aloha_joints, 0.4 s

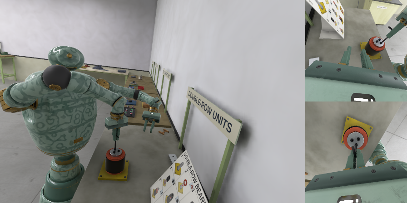R joints 127 -4 -120 94 143 -71 121, 397 55 204, 1 0 -100, -36 -93 0, 5. L joints 59 69 -54 107 132 -61 -31, 490 229 224, 29 -77 -57, -94 -35 -1, 30. Torso joints 370. Base. Camera 912 -508 667, -47 83 -29, 84 52 13
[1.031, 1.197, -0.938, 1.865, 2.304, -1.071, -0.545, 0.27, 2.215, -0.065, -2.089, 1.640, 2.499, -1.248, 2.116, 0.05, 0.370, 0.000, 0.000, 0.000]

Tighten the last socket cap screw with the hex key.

[1.030, 1.197, -0.938, 1.863, 2.304, -1.071, -0.547, 0.27, 2.300, -0.120, -2.185, 1.642, 2.600, -1.136, 2.794, 0.00, 0.370, 0.000, 0.000, 0.000]
